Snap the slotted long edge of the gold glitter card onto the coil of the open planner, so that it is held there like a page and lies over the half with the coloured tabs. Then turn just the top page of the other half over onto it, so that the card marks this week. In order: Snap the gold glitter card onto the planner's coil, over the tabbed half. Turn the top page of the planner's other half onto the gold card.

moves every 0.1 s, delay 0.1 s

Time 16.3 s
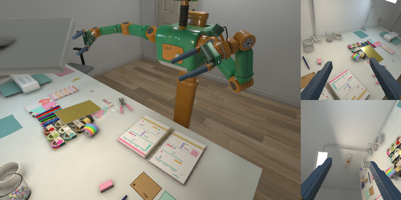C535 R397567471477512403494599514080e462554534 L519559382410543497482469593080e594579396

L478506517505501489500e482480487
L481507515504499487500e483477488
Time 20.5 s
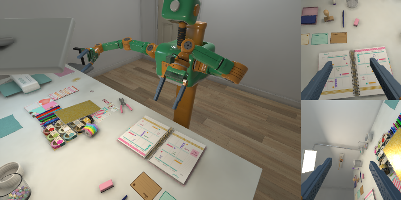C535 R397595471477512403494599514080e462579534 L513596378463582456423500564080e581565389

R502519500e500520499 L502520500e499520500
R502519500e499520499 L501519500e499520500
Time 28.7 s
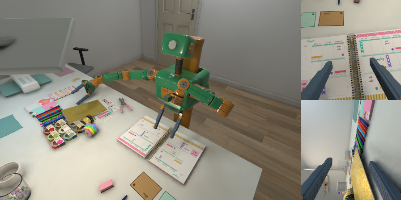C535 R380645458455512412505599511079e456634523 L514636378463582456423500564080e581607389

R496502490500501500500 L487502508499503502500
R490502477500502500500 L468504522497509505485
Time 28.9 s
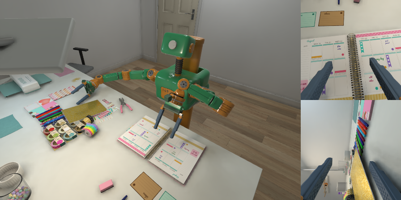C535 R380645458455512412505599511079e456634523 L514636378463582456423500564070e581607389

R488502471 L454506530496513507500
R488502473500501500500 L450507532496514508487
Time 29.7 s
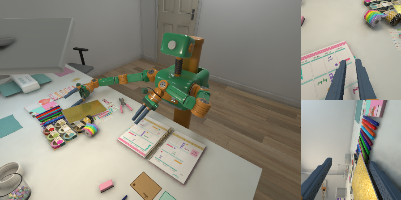C535 R374644444452510413501599511080e452635509 L476641403434567467452495587017e556609392

R510484502499498517500 L455504536496515509500
R508490500506499514470 L454505536496515509494
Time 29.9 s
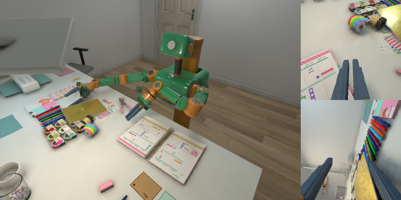C535 R375640444453502412489599508068e453636512 L466642411427562472461496592006e549611394

R506493497510500510500 L455507534497514509500
R505494496511501509460 L456511533497514509500
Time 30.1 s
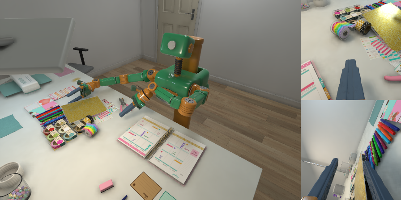C535 R377638445454501411478597512043e453637514 L456643419421557478472497596000e542613398

R505496498508501507462 L457515533497514509500
L458518533496514509500
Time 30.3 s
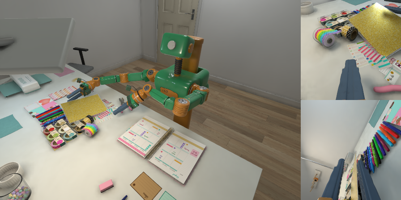C535 R377637444453505412472594520016e453635515 L446646426416552485481498598000e536617402

R502499500501500501500 L470514525497510507500
L488506512499505504500
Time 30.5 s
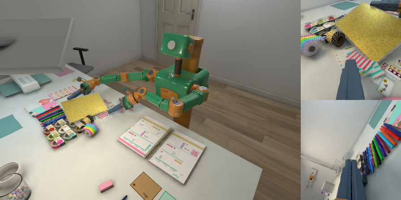C535 R378637444452506412470592523000e454634517 L437650433412547493492500600000e531622407

Le499498502
L502499499
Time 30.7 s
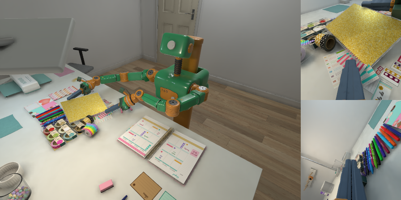C535 R377637444452506412469592524000e454634517 L433651437410544496496501600000e530624409

hold
hold
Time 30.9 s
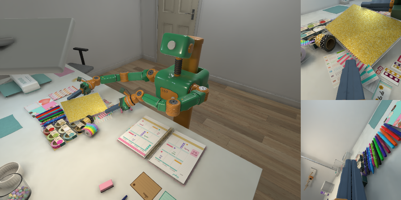C535 R378637444452506412469592523000e454634516 L433651436410544496496500600000e530623409

L501500500
hold
L501500499
hold
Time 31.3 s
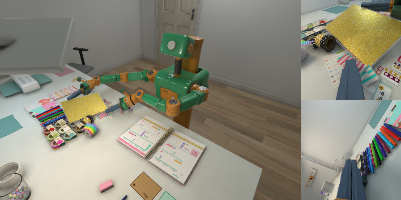C535 R377637444452506412469592523000e454634516 L433651437410544496496500600000e530623409

hold
L501500501500500499500
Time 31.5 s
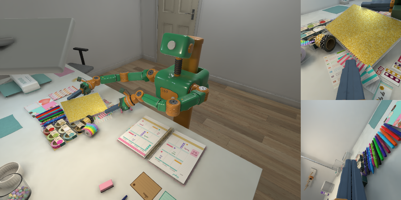C535 R378637444452506412469592523000e454634516 L433651436410544496496500600000e530623409

L500506503500501496500
L499513506500502494500
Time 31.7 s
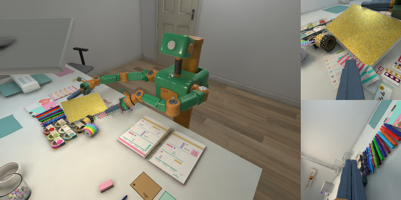C535 R378637444452506412469592523000e454634516 L433651436410544496496500600000e530623409

L500514505500501495500
R501499502 L501510502
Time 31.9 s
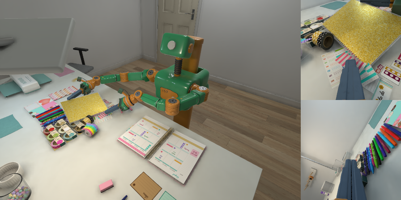C535 R378637444452506412469592523000e454634516 L432654437412548497497501600000e528622411

R495499511500501500500 L501508500
R488500520500503500500 L501508500
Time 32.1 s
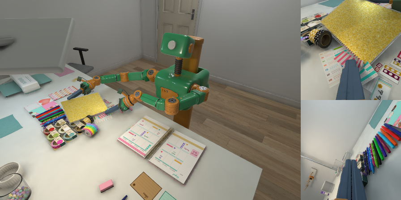C535 R378636444452506412469592523000e454634516 L432655438413549497497501600000e528623411

R485500525500503500500
R486498524500503500500 L501507500
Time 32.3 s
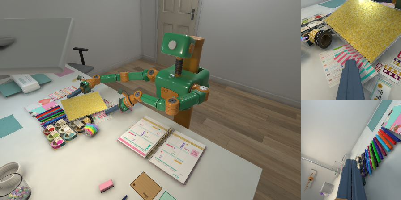C535 R375636448451506413470592524000e453634516 L432655438412548497498501600000e528623411

R491491514 L504499498
R498481505 L509488494501499497500
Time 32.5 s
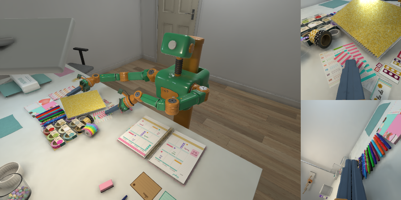C535 R372636454449506414470592524000e453633515 L432655438412548497498501600000e528623411

R507466504 L521477485502493496500
R514456507 L532472479503488494500
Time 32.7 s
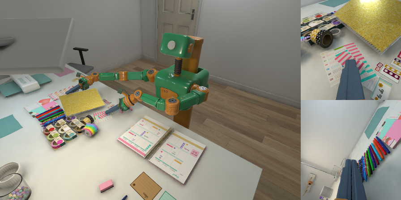C535 R371633455449507415471592525000e453631515 L433653437413550497497501600000e529621410

R512469506 L525481485502491496500
R505489502
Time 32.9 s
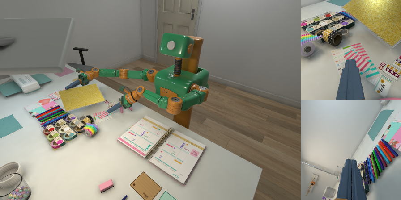C535 R373623456448507415470592525000e454628520 L440647432416554491488499599000e532617407

hold
hold
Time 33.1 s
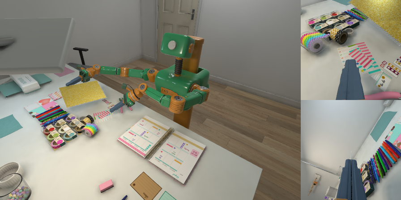C535 R374620457448506415470592525000e454627520 L442646431417554489485498599000e533615406

R517497481496499503500 L519497487501495497500
R534495463492497505500 L537494474503490495500
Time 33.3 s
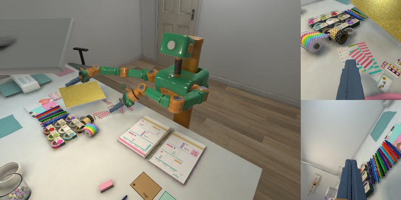C535 R374621457448506415470592525000e454627520 L442646430417555488485498599000e533615406

R542496455491495505500 L545494468503488495500e525488480
R541498456492495504500 L544495468503488494500e525487483
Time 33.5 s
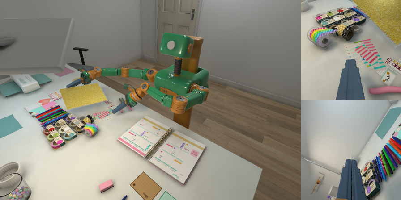C535 R380620449450499414467592519000e456628524 L449645425420558484478497598000e537614402

R542499459493495503500 L543495469503487494500
R544499462495495503500 L543495469502487494500
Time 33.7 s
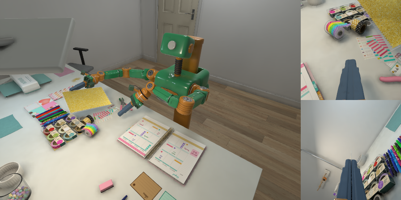C535 R387619442452494412464592514000e456630525 L456644420423560480472496596000e543611398

R547500465497495502500 L544495469502488493500
R549500467499495501500 L544495469503488493500
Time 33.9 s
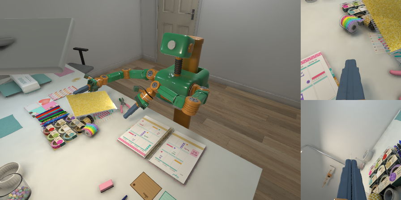C535 R398619432455488411461592507000e456632525 L467642411429564473461495592000e549609394

R551500469501495500500 L544495469503487494500
R552501470502495499500 L544495468502487494500
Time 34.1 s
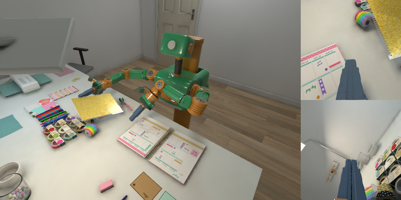C535 R408619425458487410460592505000e456632524 L476641405434568469453495588000e556608392

R552503471504495498500 L544496469502487493500e529493496
R552505471507495497500 L544495470503487493500
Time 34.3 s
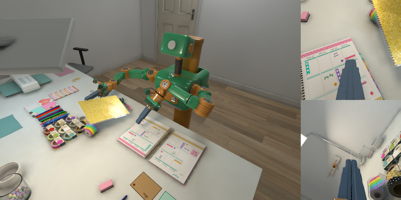C535 R419619418461488409461592505000e455630522 L485640398440571464445496583000e562608390

R552508472510495497500 L544495470503487494500
R552511472511494496500 L545495469503487494500
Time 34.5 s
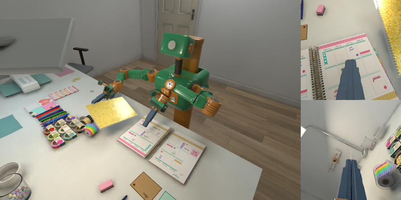C535 R430620412463493407463592508000e454629519 L494639391447575460437496578000e569606389

R550513473511494496500 L545495470503488493500
R548515474511495497500 L542495472502488494500
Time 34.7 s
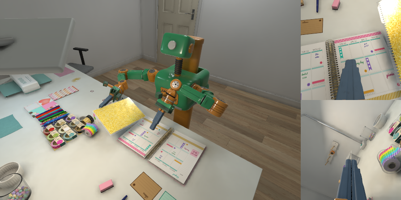C535 R441623406466501406465593514000e452628512 L503638384453578458430497572000e576607389

R544517476509496497500 L526497483501492496500
R540520477506496498500 L510499494
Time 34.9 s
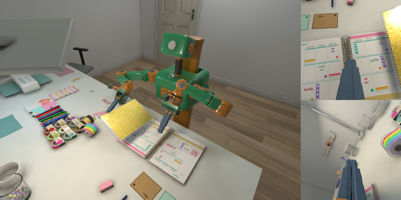C535 R448625402469508405466592519000e450628504 L510637380459580456426499567000e581607389

R535523479503497498500
R530523482502497499500
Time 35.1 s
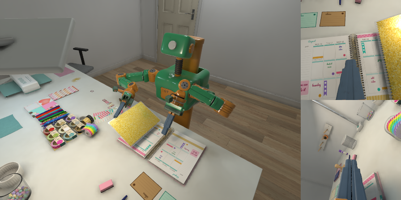C535 R458629396471514405467592523000e451629496 L514636376462581455423499564000e582607389

R518515490
hold
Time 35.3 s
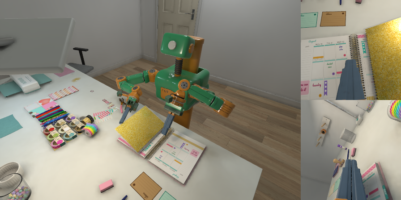C535 R466635391474516405468591525000e452632489 L514636376463581455423500563000e582607390

R501500501
hold
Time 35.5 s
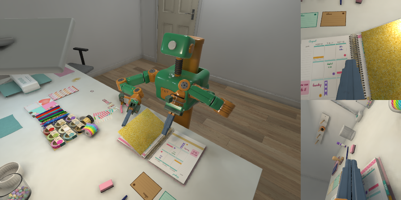C535 R468636390474517405468591525000e453633487 L515636376463581455423500563000e582607390

hold
hold
R499500502
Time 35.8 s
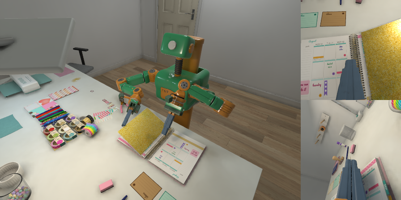C535 R468636390474517405468591525000e453633487 L515636376463581455423500563000e582607390

L500500502
hold
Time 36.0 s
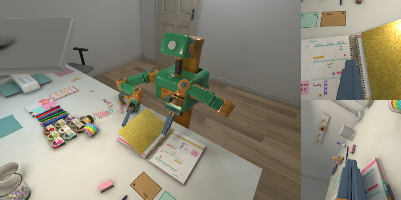C535 R468636390474517405468591525000e453633488 L515636376463581455423500563000e582607390

hold
hold
R502499502499500500500 L496503502
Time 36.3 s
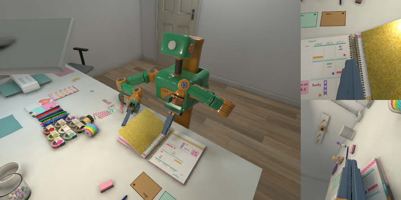C535 R467636390475517405468591525000e453633488 L514637377463581455423500563000e582607389

R505500503498500499500 L491507504
R505501502 L489510505
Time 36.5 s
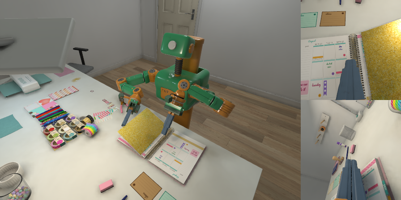C535 R468636390474516405468591524000e453633488 L514637377463581455423500563000e581607389

R503502500 L490510505
R503502498 L491509505
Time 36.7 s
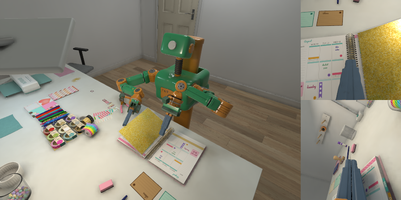C535 R469637391475515404468592523000e453634488 L511639378463581455423500563000e579608389

R505502498 L490509505
R505502498 L490509505
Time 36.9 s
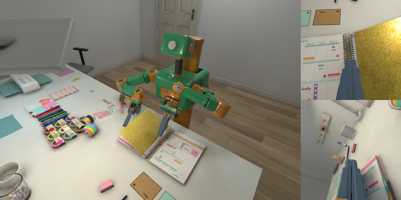C535 R469637390475515404468592523000e453635487 L509641379463581455423500563000e577608389

R505502498 L491509505
L494505503
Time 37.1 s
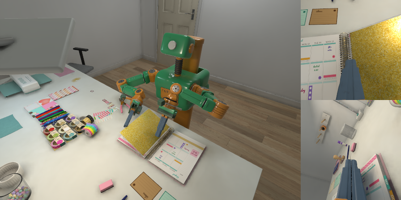C535 R470637390475515405468592523000e454635486 L507643379463581455423500563000e575609388

R502500500
hold
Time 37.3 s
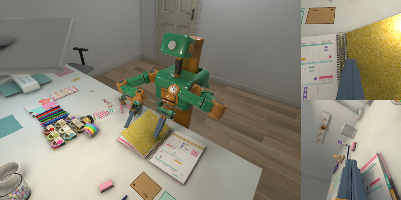C535 R471638389475515405468592523000e454636485 L505645380463581455423500563000e573609388

L501500501
hold
R501500500
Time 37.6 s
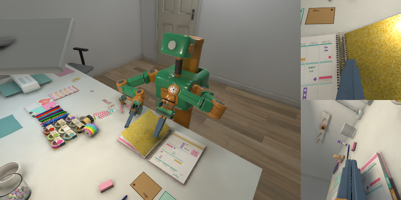C535 R471638389475515404468592523000e454636485 L505645380463581455423500563000e574609388

R502500499
hold
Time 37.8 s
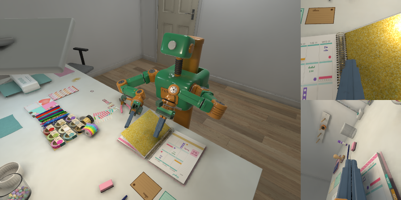C535 R471638389475515404468592523000e454636485 L505645380463581455423500563000e574609388

hold
hold
L499507502
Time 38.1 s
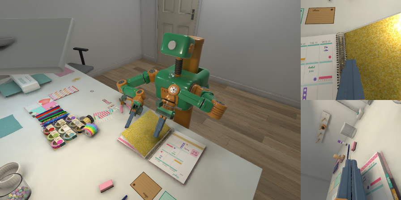C535 R472638388475515404468592523000e454636484 L505645380463581455423500563000e574609388

L497514503
L498515502
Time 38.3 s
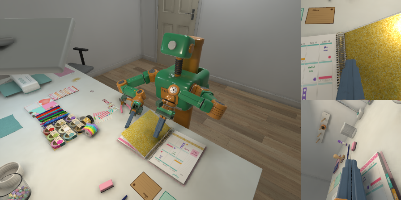C535 R472638389475515404468592523000e454636484 L505645380463581455423500563000e573610388

R500500501500501500522 L500512501
L501507501
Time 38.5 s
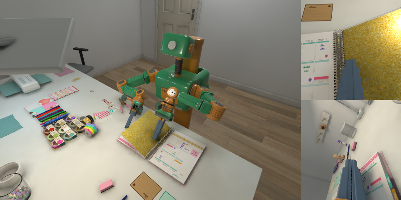C535 R472638388475515404468592523000e454636484 L504650381463581455423500563000e573611388

hold
hold
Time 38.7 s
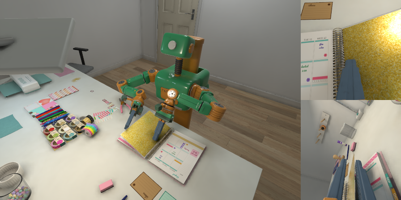C535 R472638389474515405469592524022e454636484 L504651381463581455423500563000e573612388

R500499500499500499520
R500500500498500494500 L501504501
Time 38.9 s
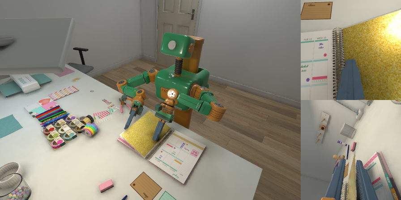C535 R472638389474515405469592524022e454636484 L504651381462581455423500563000e573612388

R500501501496501488520 L501505500
R498502501495501485500 L501505500
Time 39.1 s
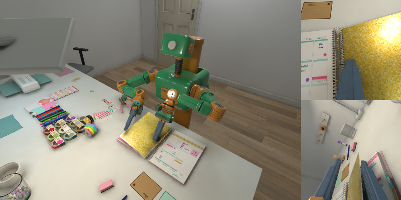C535 R471638389474515405472593522042e454636484 L504651381462581455423500563000e573612388

R497502501495501484519 L501505500
R495503501495501484500 L501506500
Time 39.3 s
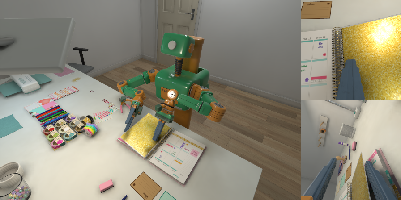C535 R471639389475515404483597519062e455638485 L504652381462581455423500564000e573612388

R494503501496501486500 L501506500
R490501503497501492500
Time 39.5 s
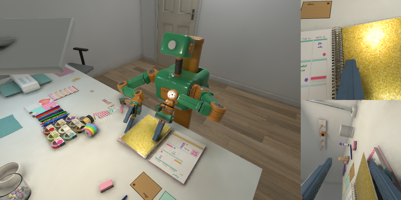C535 R470639389477514404495599516080e455640487 L504652381462581454423500564000e573613387

R486499505499501497500 L501506500
R484497506
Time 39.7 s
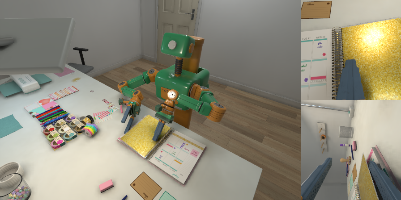C535 R468640390477514404502599513080e454641489 L504652381462580454423499564000e573613387

R482493507 L502507499
R479482512 L502509499
